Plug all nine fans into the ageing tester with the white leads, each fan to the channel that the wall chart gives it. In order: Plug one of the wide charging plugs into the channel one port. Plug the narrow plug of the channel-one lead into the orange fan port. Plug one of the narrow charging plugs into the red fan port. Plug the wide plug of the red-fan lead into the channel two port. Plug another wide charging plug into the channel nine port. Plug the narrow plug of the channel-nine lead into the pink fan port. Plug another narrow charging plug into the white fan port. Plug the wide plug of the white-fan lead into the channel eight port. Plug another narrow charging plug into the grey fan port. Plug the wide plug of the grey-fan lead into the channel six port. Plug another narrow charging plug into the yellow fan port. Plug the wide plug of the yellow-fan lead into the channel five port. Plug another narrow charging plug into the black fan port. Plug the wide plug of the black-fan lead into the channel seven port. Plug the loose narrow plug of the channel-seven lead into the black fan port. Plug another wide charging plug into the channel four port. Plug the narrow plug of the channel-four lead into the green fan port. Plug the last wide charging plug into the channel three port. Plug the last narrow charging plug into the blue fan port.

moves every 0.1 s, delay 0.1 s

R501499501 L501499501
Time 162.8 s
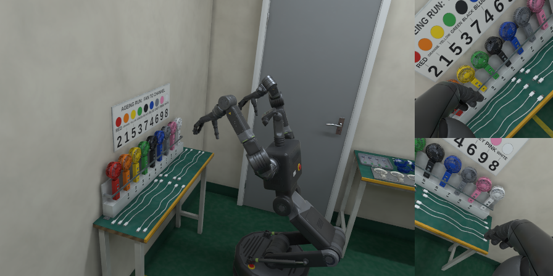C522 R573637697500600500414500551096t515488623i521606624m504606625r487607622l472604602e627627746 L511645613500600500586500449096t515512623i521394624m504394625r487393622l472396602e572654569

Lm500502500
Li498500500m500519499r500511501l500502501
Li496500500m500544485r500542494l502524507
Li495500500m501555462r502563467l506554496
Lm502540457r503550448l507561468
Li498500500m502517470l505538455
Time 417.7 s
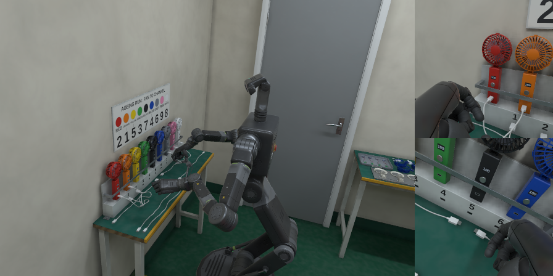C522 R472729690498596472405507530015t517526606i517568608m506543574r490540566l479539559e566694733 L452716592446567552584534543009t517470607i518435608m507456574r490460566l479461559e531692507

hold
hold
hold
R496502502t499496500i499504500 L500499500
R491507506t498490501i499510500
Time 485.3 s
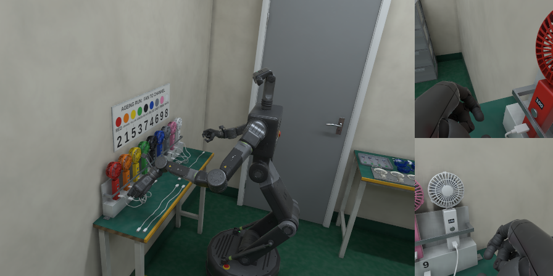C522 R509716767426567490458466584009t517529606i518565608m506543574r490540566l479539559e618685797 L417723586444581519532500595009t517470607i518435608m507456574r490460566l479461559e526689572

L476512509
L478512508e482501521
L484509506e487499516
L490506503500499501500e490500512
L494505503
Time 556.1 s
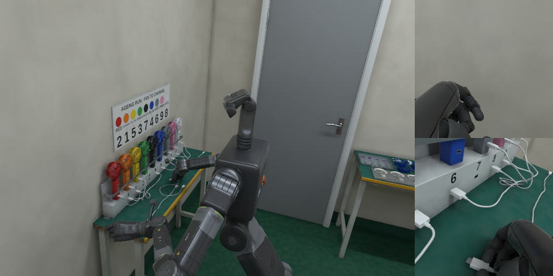C522 R462757679463593505511499599001t518534605i519558607m507543570r490540563l479539557e552692648 L421716506447566553584534542012t517472607i517434608m507457574r490459566l479461559e489685416

R499496499i501494498m500500497r500500497l500500498
R499490499t500507497i501494497m500500497r500500497l500500498
R500483500t501506497m500500497r500501497l500500498
R501477500t500504499i500497499m500500497l500501498
R500471499500501501500t500503499m500501498
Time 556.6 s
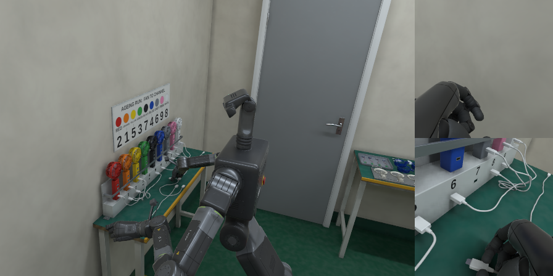C522 R461753679463593504511500599001t518534606i519557608m507543565r490540559l479540553e553690649 L420716506447566553584534542012t517472607i517434608m507457574r490459566l479461559e489685416

R499462499501503501500m500501500r500502500
R498454499501504501500t501503498
R494455499501506502500m500500501
R488464500502510504500t501504498i501496498e486496501
R482478501502514506500t501505498m500500499r499501499l500501500
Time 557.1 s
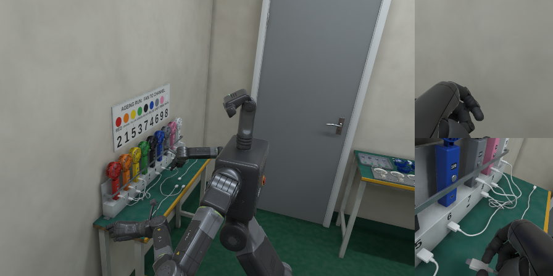C522 R460733679461591508519499598002t518534606i518557608m507544565r490542558l479541552e554686652 L420716506447566553584534542012t517472607i517434608m507457574r490459566l479461559e489685416

R479491502503515506500t500503499i500497499
R477502503503513505500m500501500
R475508504502508503500m500500501r500499500
R477511505501504502500t500503498m500500502r500499501l501499501
R482510505501502501500i501497498
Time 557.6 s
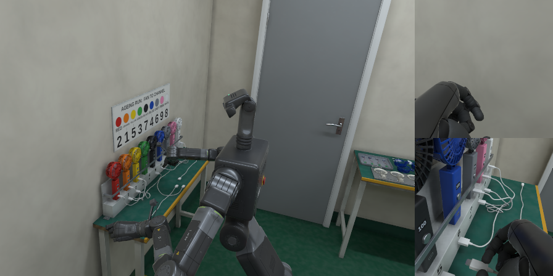C522 R449731681456588520538498592002t518534606i518557608m507544565r490542558l478541552e540690647 L420716506447566553584534542012t517472607i517434608m507457574r490459566l479461559e489685416

R488506503501502501500t501504498i501496498m499500500
R495502501i501497498m500500499r500501499l500501499
R499500500t500503499r500500499l500501500
hold
Ri500497499m500500501
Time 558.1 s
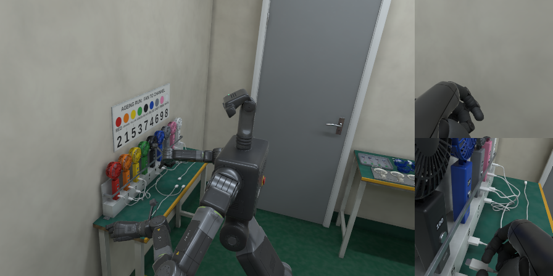C522 R444734682456587522540497592002t518534606i519557608m507544565r490542558l478541553e534691644 L420716506447566553584534542012t517472607i517434608m507457574r490459566l479461559e489685416

Rt501503498r500500501l500499500
hold
R499499501t501505498i501495498
R495499502501500499500t501508496i502492496r500500499l501500500
R490499503503501498500t501509495i502491495m500500499r500501498l501501499
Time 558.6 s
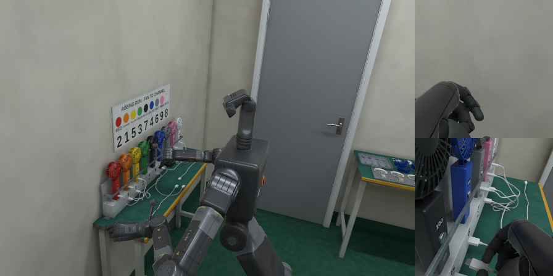C522 R444734683456587522540497592002t518534606i519557608m507544566r490542559l478540553e534691644 L420716506447566553584534542012t517472607i517434608m507457574r490459566l479461559e489685416

R487499503504501498500t501510495m500501498
R487499504504501498500r500501498l500501499
R489499503503501498500m500500498
R493499502m500500499l500500499
hold
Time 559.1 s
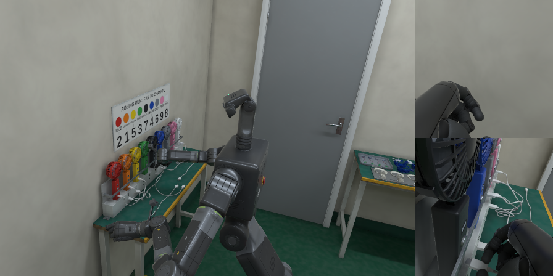C522 R438734685460587527541491591002t518534606i519557608m507545563r490543556l478542551e526690641 L420716506447566553584534542012t517472607i517434608m507457574r490459566l479461559e489685416

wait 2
R500499500
R498499500
R497498500
R497498500
hold
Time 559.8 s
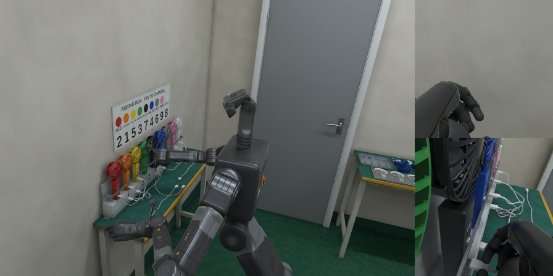C522 R437734685460587528542491590002t518534606i519557608m507545563r490543556l478542551e524690640 L420716506447566553584534542012t517472607i517434608m507457574r490459566l479461559e489685416

R499499500t502512494i502489494
Rt502514493i502488493
Rt502516491i501485491
Rt503517490i500484490
Rt503515492i501486492
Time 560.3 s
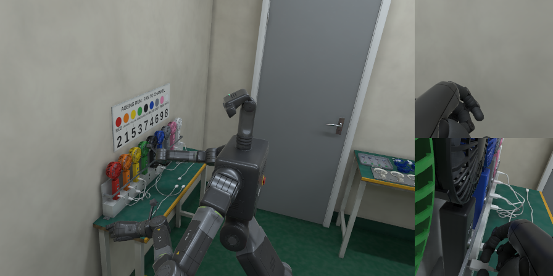C522 R437734685460587528542491590001t517535606i520557608m507545563r490543556l478542551e524690640 L420716506447566553584534542012t517472607i517434608m507457574r490459566l479461559e489685416

Rt503514493i502487493m500500499
Rt503515492i502486492
Rt503517490i501483489
Rt504519488i502482487
R499499500499501500500t504520488i503481487
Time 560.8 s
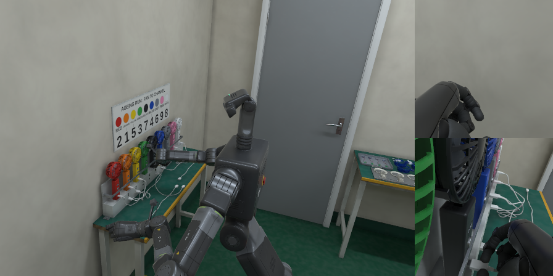C522 R437734685460587528541491591001t517535606i520557609m507545562r490543556l478542551e524690640 L420716506447566553584534542012t517472607i517434608m507457574r490459566l479461559e489685416

R498499501497503503500
R497499502494504506500
R495499503492505507500e497496501
R494499503492505507500
R494498503495504505500
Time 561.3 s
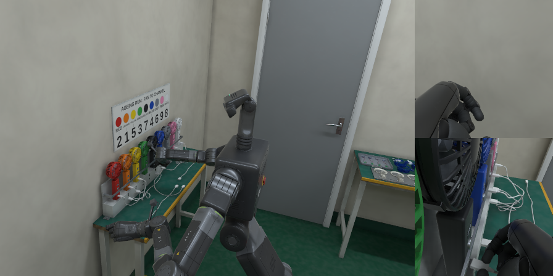C522 R436734685456587523546499589001t517535606i518557608m507545562r490543556l478542551e524690640 L421716506447566553584534542012t517472607i517434608m507457574r490459566l479461559e489685416

R495498503
R495498503499500501500
hold
hold
hold
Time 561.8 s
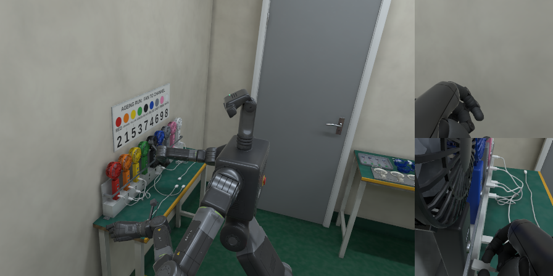C522 R436734685453586521549506587001t516535606i518557608m507545562r490543556l478542551e523689640 L421716506447566553584534542012t517472607i517434608m507457574r490459566l479461559e489685416

R496498502
R496498502500499500500
R497498502501497500500
R498497503501496500500
hold
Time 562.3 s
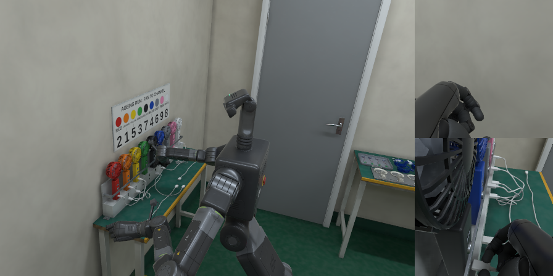C522 R436734685453586520547505588001t516535606i518557608m507545562r490543556l478542551e524689640 L421716506447566553584534542012t517472607i517434608m507457574r490459566l479461559e489685416

R497498502
hold
hold
R496498502500501501500
R495498503
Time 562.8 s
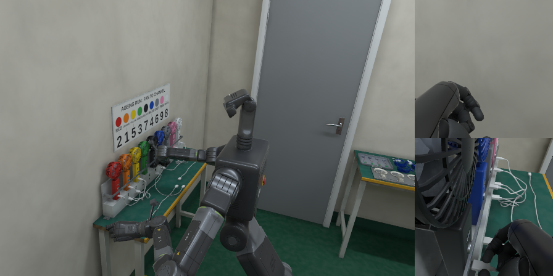C522 R436734685452586520545505589001t515535606i518557608m507545562r490543556l478542551e525689641 L421716506447566553584534542012t517472607i517434608m507457574r490459566l479461559e489685416

R494497503500502502500
R494497503500502502500t508520488
R494497503
hold
hold
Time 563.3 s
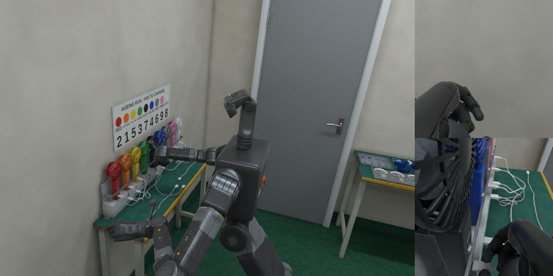C522 R435734685451585521548506588001t515535606i518557608m507545562r490543556l478542551e524689640 L421716506447566553584534542012t517472607i517434608m507457574r490459566l479461559e489685416

hold
R493498504499501501500
R492498504
R491497504500502502500
R492497504
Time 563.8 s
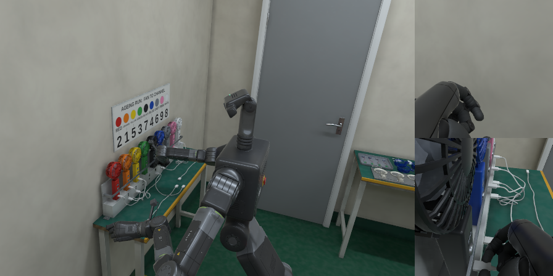C522 R435734685451585521548507587001t516535606i518557608m507545562r490543556l478542551e523689640 L421716505447566553584534542012t517472607i517434608m507457574r490459566l479461559e489685416

hold
R494497504t504519489
hold
hold
hold
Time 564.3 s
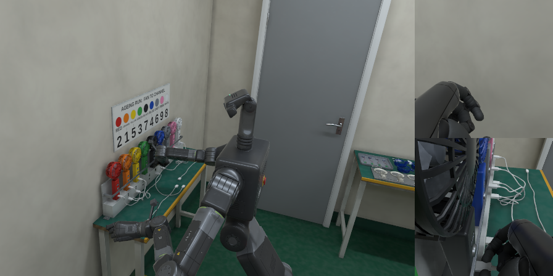C522 R434734686451584522549507587001t514535606i518557609m507545562r490543556l478542551e522689639 L421716506447566553584534542012t517472607i517434608m507457574r490459566l479461559e489685416

hold
hold
R497498502501498500500
R500498501502496500500
R502498500502495500500
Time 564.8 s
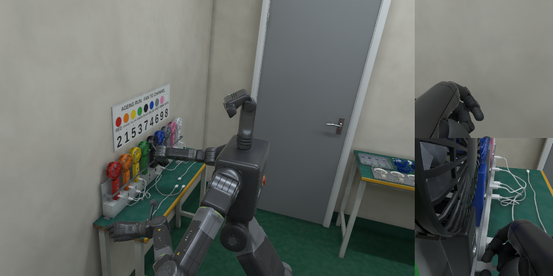C522 R434734686450584522548506587000t514536606i518557609m507545562r490543556l478542551e522689639 L421716506447566553584534542012t517472607i517434608m507457574r490459566l479461559e489685416

R504499500502495499500
R503499500
R501498500t504518489
Rt503514493i503486491r500501499l500501499
R500498500t503509495i502490494
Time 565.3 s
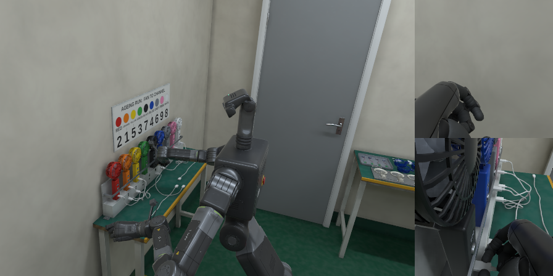C522 R434734686450584521543504590001t516535606i518557609m507545562r490543556l478542551e525690641 L420716506447566553584534542012t517472607i517434608m507457574r490459566l479461559e489685416

Rt503510495i502489494
Rt503509495i502490494
Rt503512494i503488493l500499501
Rt501506497i501494497
Rt499500500i500499500l500501500
Rt500499500i500501500l500501499
Rt501498500i500502500
Rt501498499i500502499
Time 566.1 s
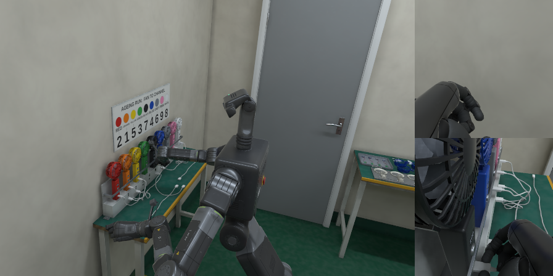C522 R434733686450584521543504590003t515534607i518558609m507545562r490544555l477543550e525690641 L420716506447566553584534542012t517472607i517434608m507457574r490459566l479461559e489685416

Rt501497500i500503499m500500501r500500501l501499501
Rt501494500i499506499m500499505r500498503l500500503
Rt501496501i499505500m500499506r500497506l501498503
Rt501500500m500500506r500496505l500498504
Rm500500506r500499505l501498506
